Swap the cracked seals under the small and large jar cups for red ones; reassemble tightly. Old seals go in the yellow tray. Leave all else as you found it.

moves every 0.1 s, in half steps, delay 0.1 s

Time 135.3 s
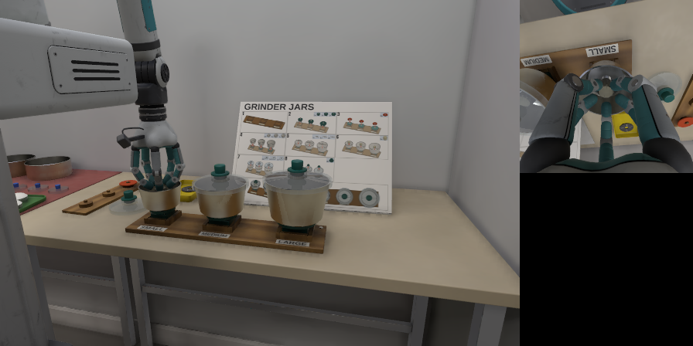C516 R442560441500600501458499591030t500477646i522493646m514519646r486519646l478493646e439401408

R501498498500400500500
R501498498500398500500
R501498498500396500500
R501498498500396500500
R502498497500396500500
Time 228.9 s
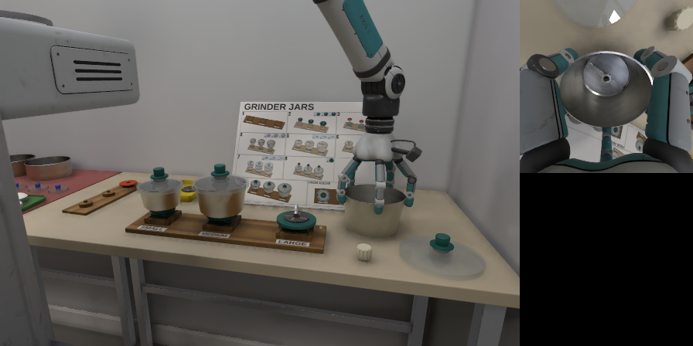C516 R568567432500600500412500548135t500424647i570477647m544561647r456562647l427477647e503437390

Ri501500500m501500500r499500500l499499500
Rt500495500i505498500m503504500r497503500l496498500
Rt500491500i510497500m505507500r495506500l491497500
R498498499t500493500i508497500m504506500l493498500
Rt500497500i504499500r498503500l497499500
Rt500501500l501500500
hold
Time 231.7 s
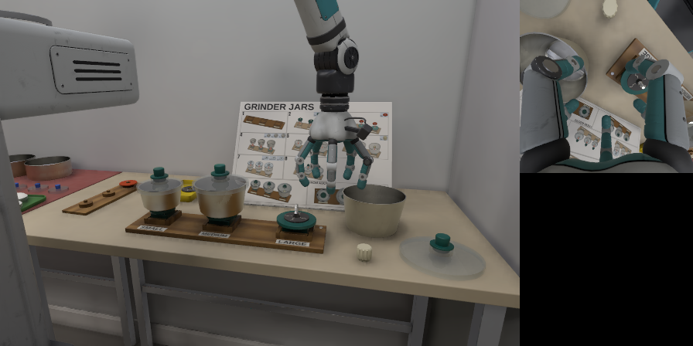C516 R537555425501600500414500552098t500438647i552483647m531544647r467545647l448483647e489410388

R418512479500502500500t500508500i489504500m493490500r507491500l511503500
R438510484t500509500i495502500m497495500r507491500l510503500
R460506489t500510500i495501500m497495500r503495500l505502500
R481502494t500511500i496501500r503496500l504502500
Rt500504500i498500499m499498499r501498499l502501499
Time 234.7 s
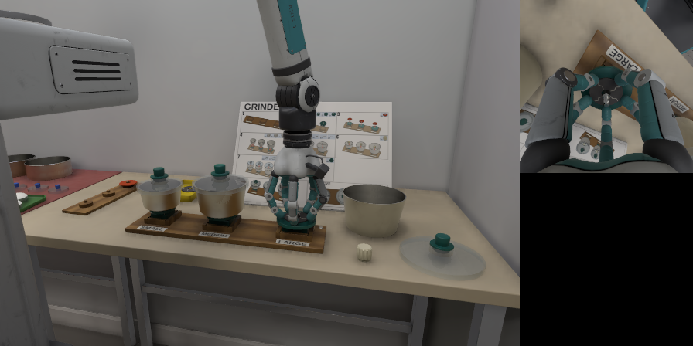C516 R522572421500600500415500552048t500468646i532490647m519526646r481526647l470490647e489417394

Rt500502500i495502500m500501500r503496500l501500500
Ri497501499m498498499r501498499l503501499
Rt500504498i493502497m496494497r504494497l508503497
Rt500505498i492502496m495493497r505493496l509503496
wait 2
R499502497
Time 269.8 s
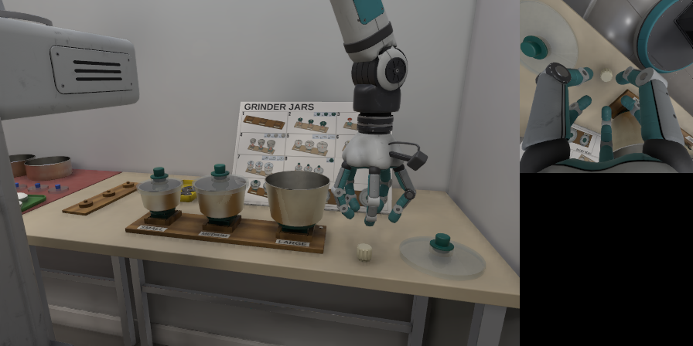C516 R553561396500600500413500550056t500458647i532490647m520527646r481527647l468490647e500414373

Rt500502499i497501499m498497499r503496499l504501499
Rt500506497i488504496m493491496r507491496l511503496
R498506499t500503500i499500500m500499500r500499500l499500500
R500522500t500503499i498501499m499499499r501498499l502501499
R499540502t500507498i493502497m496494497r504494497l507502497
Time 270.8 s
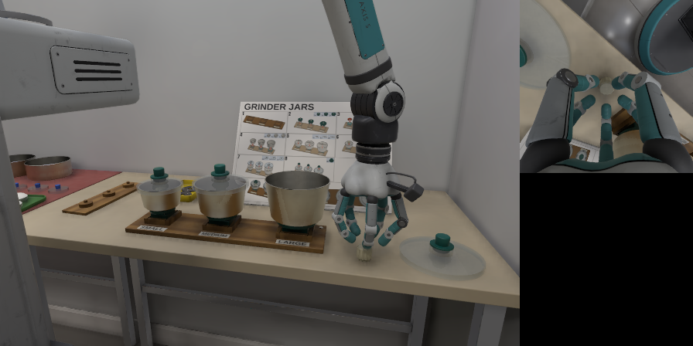C516 R553577397500600500413500550043t500469646i527491646m517523646r483523646l473491646e506427376

R498516499
hold
hold
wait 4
R497496498
hold
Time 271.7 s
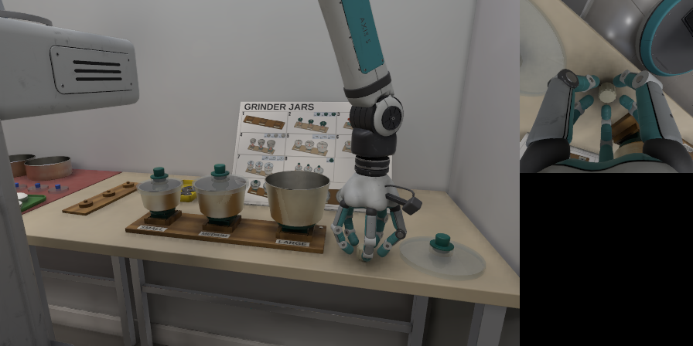C516 R553580397500600500413500550046t500469646i529491647m518525646r482525647l471491647e507428376

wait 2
Rt500503500i497501500m498498500r502497500l503501500
Rt500505500i495502500m497496500r503496500l505501500
Rr503496500
Rt500505500i495502500m497496500r503496500l505502500
Rt500504500i495501500m497496500r503496500l505502500
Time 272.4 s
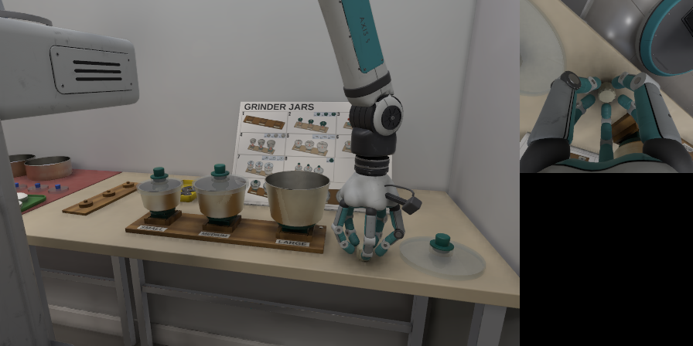C516 R553580397500600500413500550037t500474646i525492647m516522646r484521647l475492647e507428376

Rt500505500i495501500m497496500r503496500l505502500
Rt500505500i495501500m497496500r503496500l505502500
Rt500505500i495502500m497496500r503496500l505502500
Rt500505500i495502500m497496500r504496500l505502500
Rt500503499i495502498m498496498r503496498l505501498
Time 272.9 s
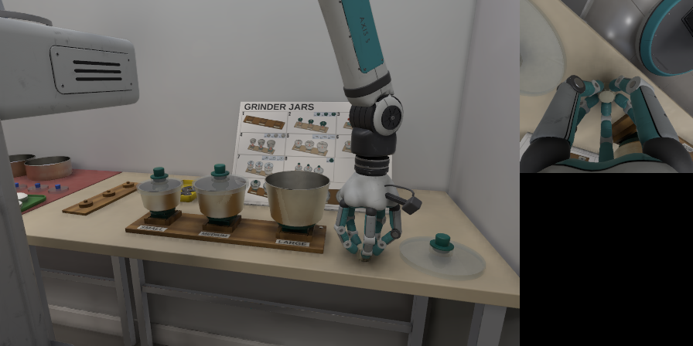C516 R553579397500600500413500550026t500480647i519494647m512517647r488517647l481494647e507428376

Rt500508495i487504492m492489492r508489492l513504492
Rt500514491i479507486m487482486r513482486l520506486
Rt500515490i478507485m486481486r514481485l522507485
R498498499t500515491i479507486m487483487r513482486l521506486
Rt500514492l521506487
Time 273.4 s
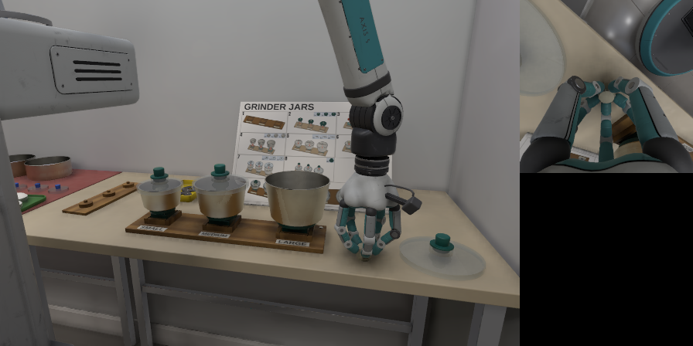C516 R553580397500600500413500550022t500481646i517494646m511516646r489515646l482495646e507428376

hold
Rm487483488r514483487
R498488499
R498472499500498500500
R496448500
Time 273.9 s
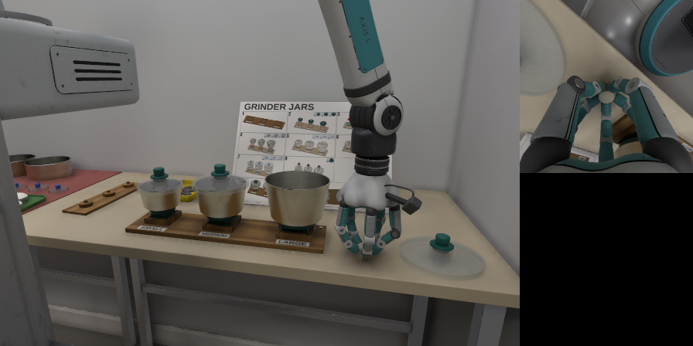C516 R553578397500600500413500549022t500481646i517494646m511516646r489515646l482495646e506426376

R496422500500496500500
R491404504500494500500
R481398513500494500500
R468404524500492500500
R456412533500484500500
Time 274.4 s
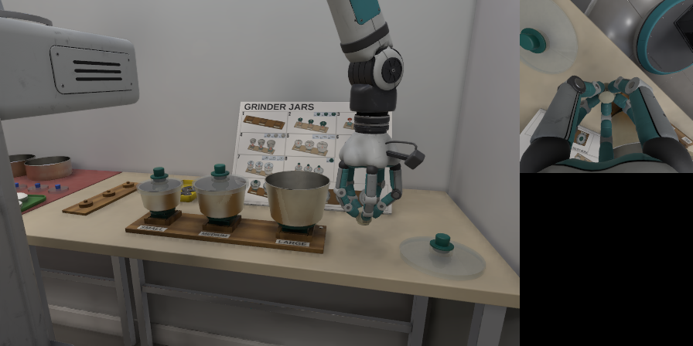C516 R550556399500600500411500545022t500482646i517494646m512516646r489515646l482495646e495408374

R444424542500478500500
R435438551499476502500
R430450555501476503500
R430458555502476501500m486484488l522505487
R435474551500478500500
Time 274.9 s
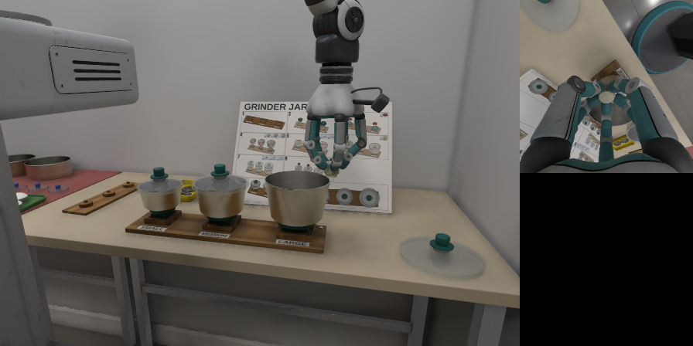C516 R534538412500600500403500526022t500482646i517494646m511516646r489515646l482495646e479395377

R440496546500480500500
R455526535501484503500
R473556519501490503500
R489574508500494500500
R497578501
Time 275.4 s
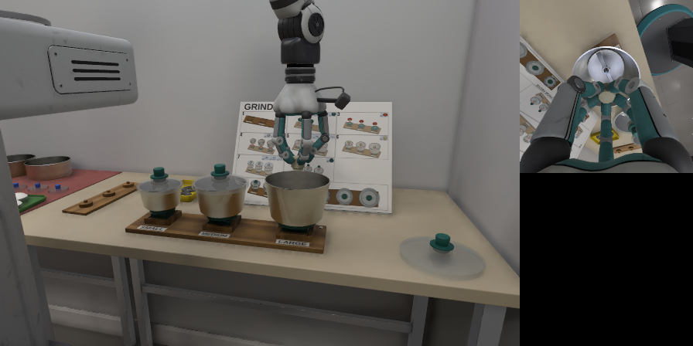C516 R522545421500600500401500511022t500481646i517494646m511516646r489515646l482495646e479399385

R499566497502498501500
R499546497
R499524497
hold
R498498499501500498500
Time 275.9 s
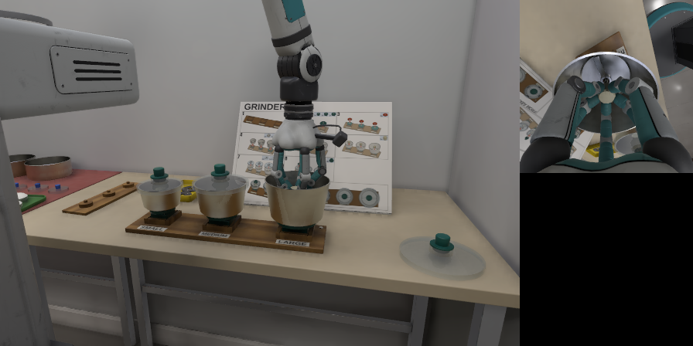C516 R522558421499600500400499510022t500481646i517494646m511516646r489515646l482494646e484407389

R498498499
hold
R501500498
R501504498
R502506497
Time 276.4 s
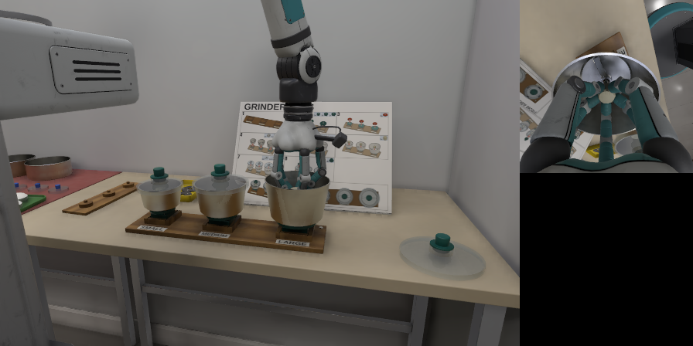C516 R522559422500600500400500510022t500481646i517494646m511516646r489515646l482494646e484407389

R499508497
R499508497
R498508499
R498508499
R498508499
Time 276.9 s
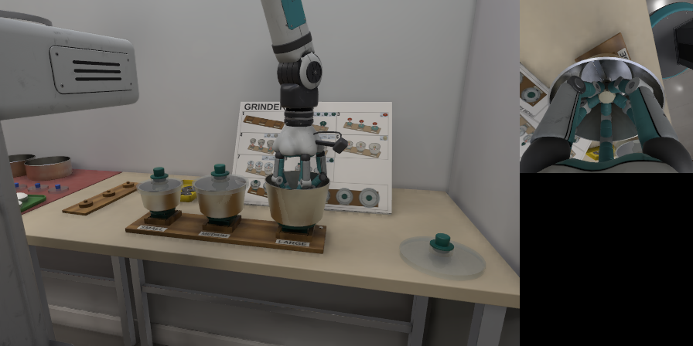C516 R522561421500600500400500510022t500481646i517494646m511516646r489515646l482494646e486409390

R499508497
R499508497
R498506499
hold
hold
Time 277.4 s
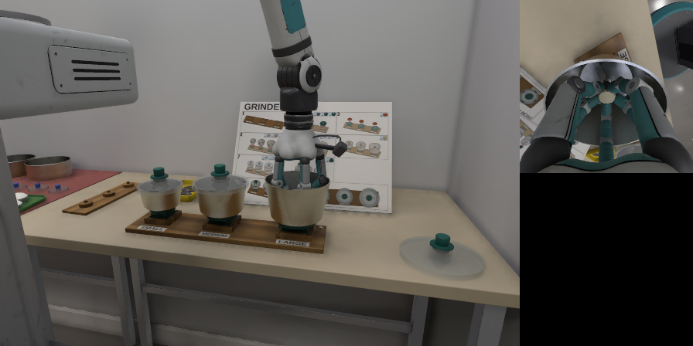C516 R522563421500600501400500510022t500482645i518494646m511516646r489515646l482495646e486410390

R498502499500530500500t500516491i476507485m485481485r516480484l525506484
R498498499500564500500i476508484m485480484
R498498499500586500500t500517490r516479483l525506483
R498498499500598500500
R498498499500602500500
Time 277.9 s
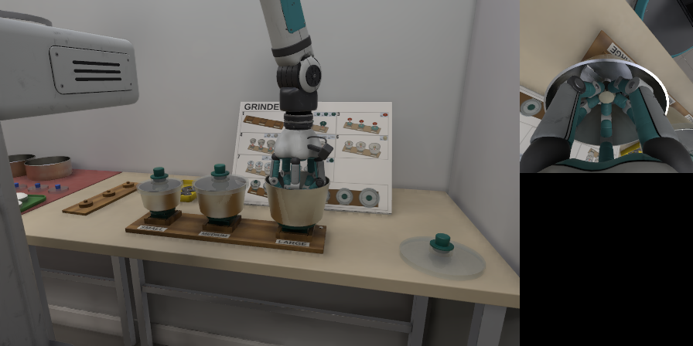C516 R522562421500600500423500564022t500481646i517494646m511515646r489515646l483495646e486410390

R498498499500604500500
R498498499500604500500
R498498499500604500500
R498498499500604500500
R500498500500604500500
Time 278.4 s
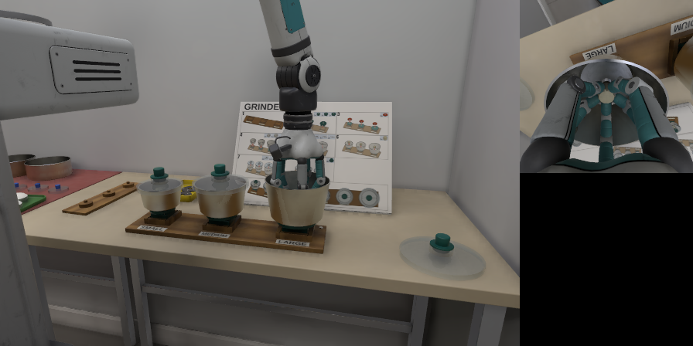C516 R522562421500600500510500599022t500481646i517494646m511515646r489515646l482495646e486410390

R500498500500604500500
R500498500501602498500
R500498500501602498500m484481485l526506483
R500498500502604501500
R500498500502604501500
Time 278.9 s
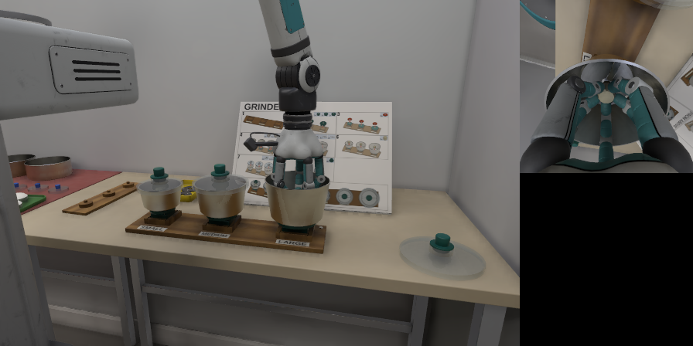C516 R522563421500600500588500547022t500481646i517494646m511515645r489515646l482494646e486410391

R500498500500604500500
R500498500500604500500
R500498500501604498500
R500498500501604498500
R500498500500604500500
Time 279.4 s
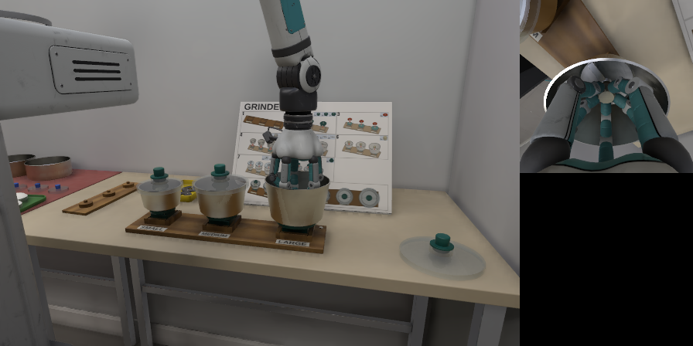C516 R522563421500600500589500453022t500482646i517494646m511516646r489515646l482494646e486410391

R501498498500604500500
R501498498501604498500
R498498499501604498500
R498498499500604500500
R501498498500602500500
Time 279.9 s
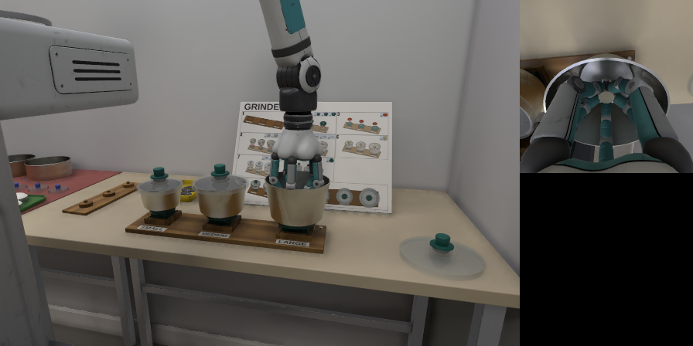C516 R522563421500600500511500401022t500482646i517494646m511516646r489515646l483494646e486410391

R499498497500602500500
R498498499500594500500
R498498499500580500500
R499498497500550500500
R499498497500520500500
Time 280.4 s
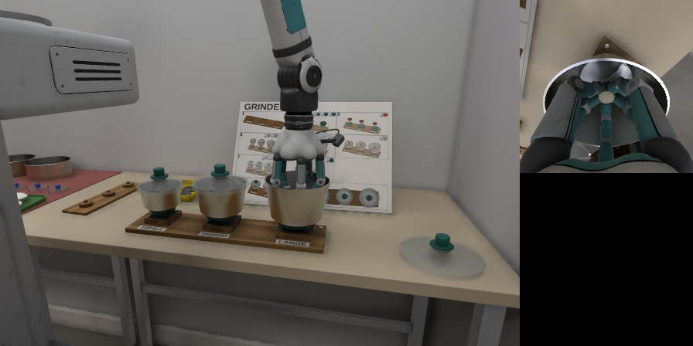C516 R522563421499600500439500421022t500482646i517494646m511516646r489515646l482494646e486410390

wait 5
R499500497
hold
hold
R501498498t500511494i485505491m490488492r510487491l516503491
R499496497t500502499i497501499m498498499r502498499l503501499
R499490497t500499500i501500500m500501500r500501500l499500500
R499482497500494500500
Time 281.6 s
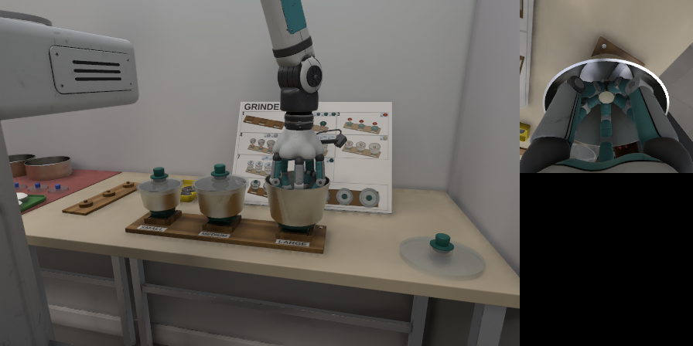C516 R522562421499600500437500422024t500480646i518494646m512516646r488516647l481494647e486410390

R501480498501468498500t500500499i500500499m500500499r500500499l500500499
R498480499501440498500t500500499i501500499m501500499r500500499
R498488499500416500500t500497500i503499500m502502500r499502499l498499499
R498498499500404500500i504499500r498503500l496499500
R500500500500398500500t500497501i504499501m502503501
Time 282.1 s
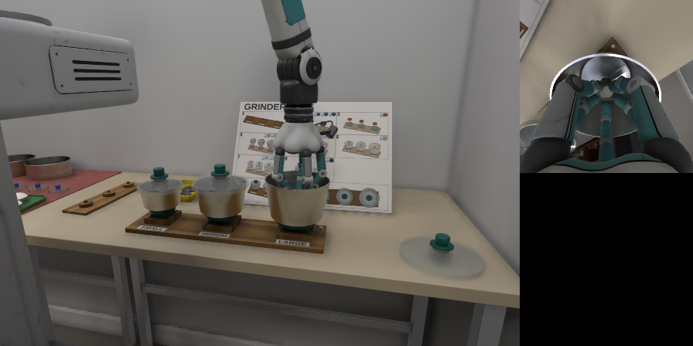C516 R522559421500600500483500401028t500478646i520493646m513518646r487517646l480494646e485407389

R498498499500396500500t500498501r499502501l497499501
R499498497500396500500
R499498497500398500500
R498498499500398500500t500499500r500501500
R498498499500396500500
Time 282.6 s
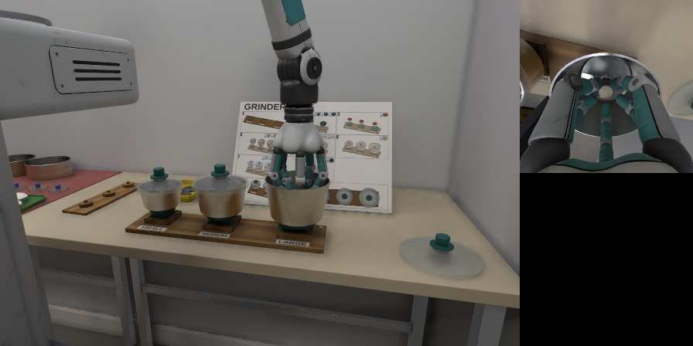C516 R523559421500600500572500430033t500476647i523492646m514520646r485520647l476493647e485407389

R499500497500396500500
R499500497500396500500
R498498499500396500500
R498498499500398500500
R498498499500398500500
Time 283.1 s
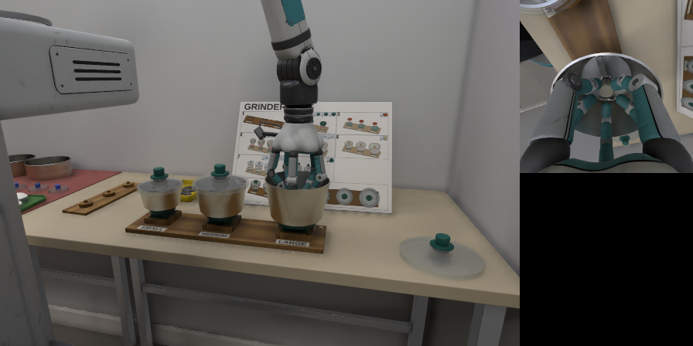C516 R522559421500600500598500521034t500475646i523492646m514520646r485520647l476493647e485407389

R499498497500396500500
R499498497500396500500
R498498499500396500500
R498498499500396500500
R498498499500398500500
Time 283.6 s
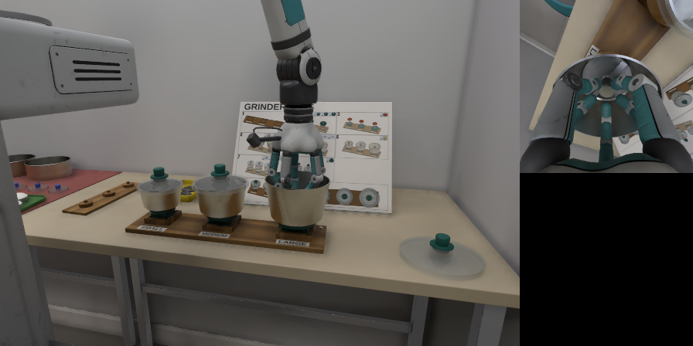C516 R522559421500600500537500593034t500475646i523492646m514520646r485520647l476493647e485407389

R499498497500398500500
R499498497500396500500
R498498499500396500500
R500498500500396500500
R498498499500396500500
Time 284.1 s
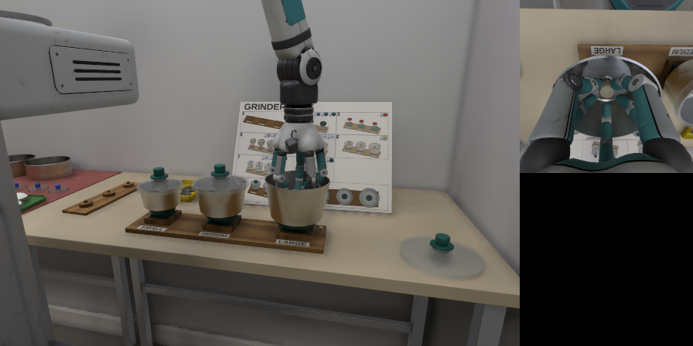C516 R522559421500600500444500583034t500475646i523492646m514520646r485520647l476493647e485407389

R499498497500398500500
R499498497500408500500
R498500499500420500500
R498506499501450498500
R498514499501482498500
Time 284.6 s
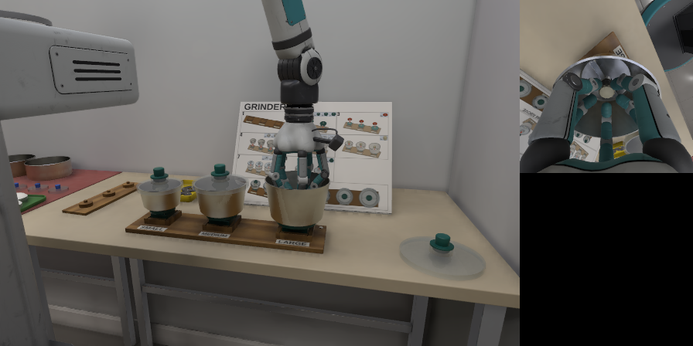C516 R522559421500600500401500513034t500475646i523492646m514520646r485520647l476493647e485408389

R499516497500496500500
R499512497
R498506499
R498502499
hold
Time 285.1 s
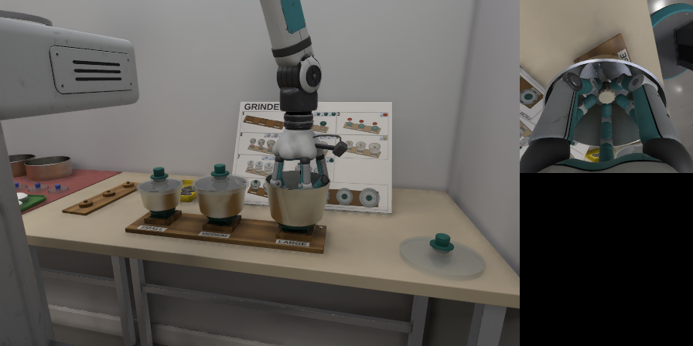C516 R522563421500600500400500509034t500475646i523492646m514520646r485520647l476493647e486410390

hold
Rt500503500i498501500m499498500r501498500l503501500
Rt500505500i495501500m498496500r503496500l505501500
R499496497
Rt500505500i495502500m497496500r503496500l505501500
Rt500505500i495502500m497496500r500499500l505502500
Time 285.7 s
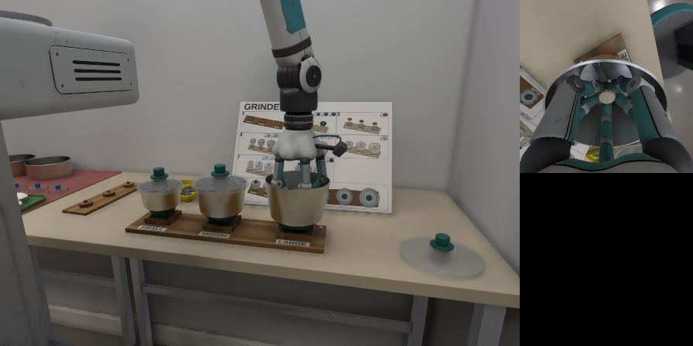C516 R522563421500600500400500510026t500480647i519493647m513517647r487518647l480494647e486410390

Rt500501499i499501499m499499499r501498499l501500499
Rt500506497i491503495m494492495r507491495l510503495
Rt500513492i481506488m488484488r513482488l519506488
Rt500519489i474508483m484478483r517477482l527509482
Ri475508483
Rl525508483
hold
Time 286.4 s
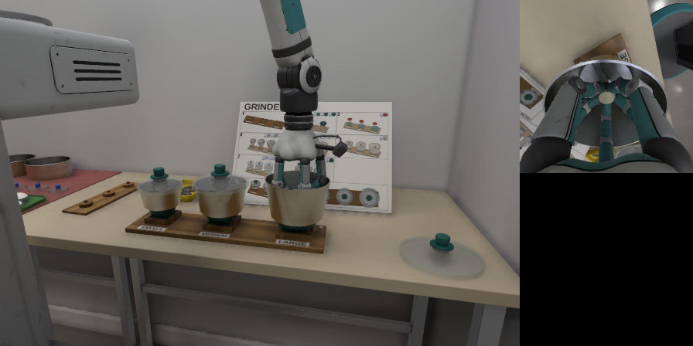C516 R522563421500600500400500510022t500482646i517494646m512515646r488516646l482494646e486410390

R498496499500512500500
R498496499500540500500
R498496499500568500500
R498496499500588500500
R500496500500600500500
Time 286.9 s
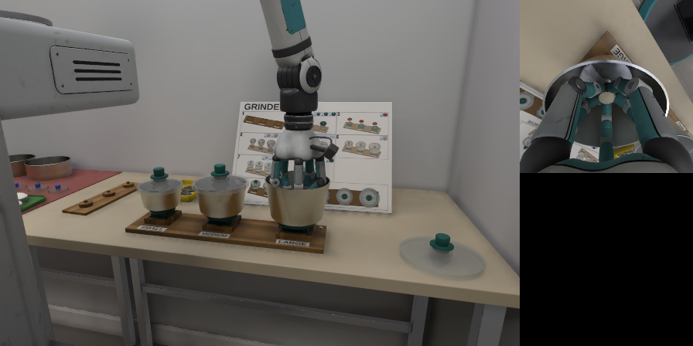C516 R522563421500600500415500553022t500482646i517494646m512515646r489516646l482495646e486410390

R500496500500604500500m483481484l526506483
R500496500501604498500
R500496500501604498500
R500496500500604500500
R500496500500602500500
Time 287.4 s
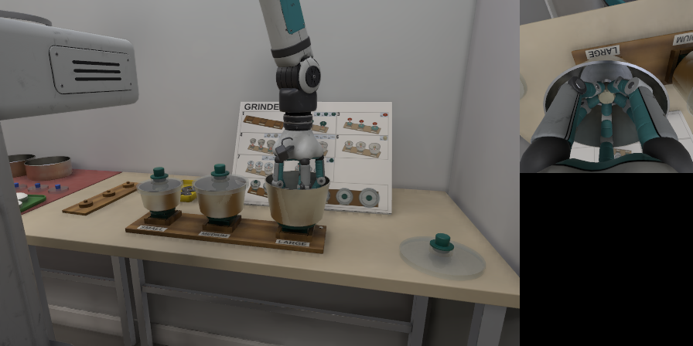C516 R522563421500600500497500600022t500482646i517494646m512515646r489516646l482495646e486410390

R500496500501602498500
R501496498501604498500i476509484m482482484
R501496498500604500500
R503496499500604500500
R503496499501604498500
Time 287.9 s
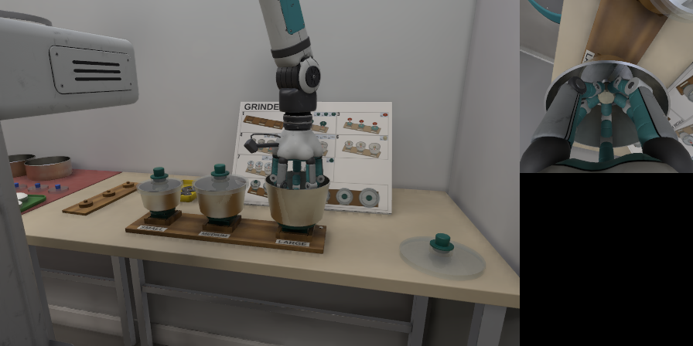C516 R522563421500600499581501559022t500482646i517494646m512515646r489516646l482495646e486410391

R501496498501604498500
R501496498500602500500l526505483
R501496498500602500500
R502496497501604498500
R502496497501604498500
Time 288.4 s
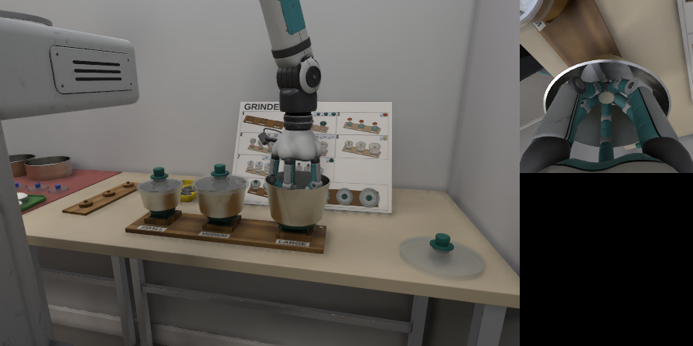C516 R522563421500600500594500466022t500482646i517494646m512515646r489515646l482494646e486410391

R502496497500604500500
R502496497500604500500
R502496497500604500500
R499496497500604500500
R499496497500604500500
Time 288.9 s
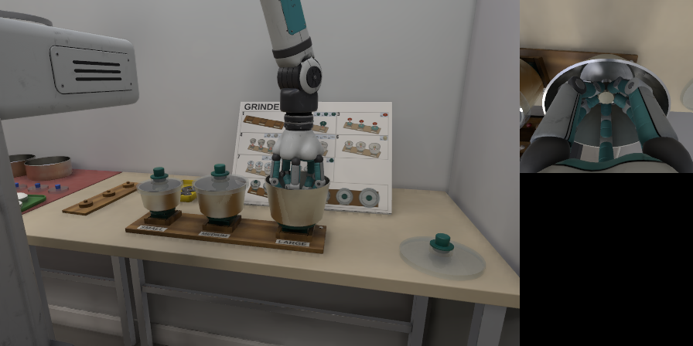C516 R522563421499600500524500403022t500482646i517494646m512515646r488515646l482494646e486410390

R499496497500602500500
R499496497498600499500
R499496497498590499500
R499498497500572500500
R499496497500542500500
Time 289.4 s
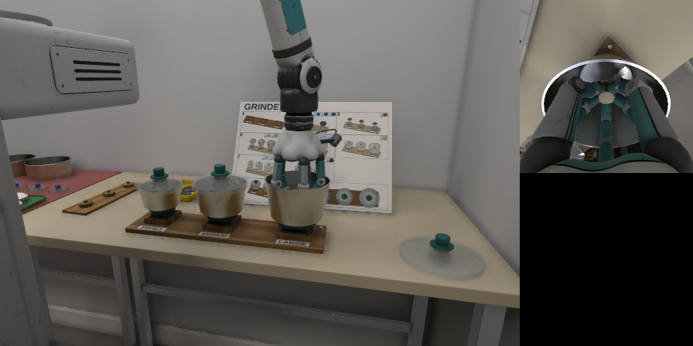C516 R522563421499600500442500418022t500482646i517494646m511515646r488516646l482494646e486410390

hold
hold
Rt500517490i478508485m484482486r516480485l525506484
Rt500508496i489504494m491491494r508490494l513503494
R499494497t500499500i499500500m500499500r500499500l501500500
R499488497i501500500m500501500r500500499l499500500
